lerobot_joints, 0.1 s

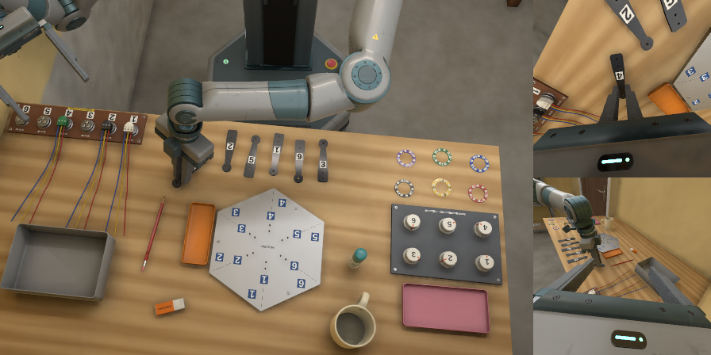R joints 13 43 39 117 95 -94 152, 521 -446 234, 66 63 -41, 71 -71 5, 128. L joints 76 -7 -83 79 -116 84 -136, 600 -218 21, 20 -16 -97, 64 77 0, 15. Torso joints 633. Camera 1017 -7 1108, -36 -1 -93, -3 100 0
{"right_j1.pos": 13.3, "right_j2.pos": 43.3, "right_j3.pos": 39.2, "right_j4.pos": 117.4, "right_j5.pos": 94.6, "right_j6.pos": -94.3, "right_j7.pos": 152.3, "right_grip.pos": 100, "left_j1.pos": 76.2, "left_j2.pos": -6.5, "left_j3.pos": -83.5, "left_j4.pos": 79.3, "left_j5.pos": -115.7, "left_j6.pos": 84.4, "left_j7.pos": -135.7, "left_grip.pos": 12, "t1.pos": 632.8}

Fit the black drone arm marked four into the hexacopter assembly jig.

{"right_j1.pos": 13.3, "right_j2.pos": 43.3, "right_j3.pos": 39.2, "right_j4.pos": 117.4, "right_j5.pos": 94.6, "right_j6.pos": -94.3, "right_j7.pos": 152.3, "right_grip.pos": 100, "left_j1.pos": 76.8, "left_j2.pos": -6.6, "left_j3.pos": -82.9, "left_j4.pos": 79.5, "left_j5.pos": -116.2, "left_j6.pos": 86.3, "left_j7.pos": -129.7, "left_grip.pos": 0, "t1.pos": 632.8}
